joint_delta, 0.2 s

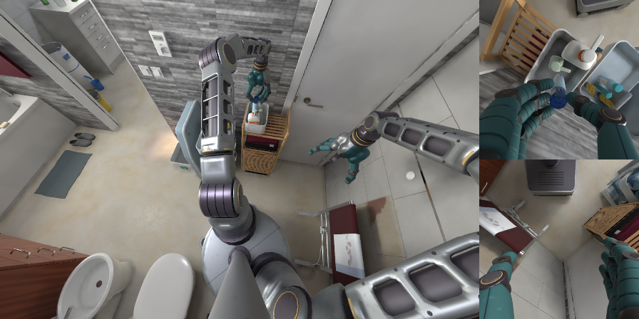R joints -14 46 16 97 -38 54 -37, 647 85 1119, 0 0 -100, 0 100 0, 202, tips 0 -119 232, 37 116 235, 0 116 235, -37 116 235. L joints 54 46 26 63 -38 67 -34, 637 763 1071, -2 -1 -100, -98 18 2, 36, tips 0 32 231, 37 -24 233, 0 -32 235, -37 -24 233. Torso joints 241. Camera 13 58 1923, 25 37 -89, 83 -56 0

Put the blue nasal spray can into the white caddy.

R500500500499500501500500 L505506496512497475503485t500493498i500499500m500512496r500499500
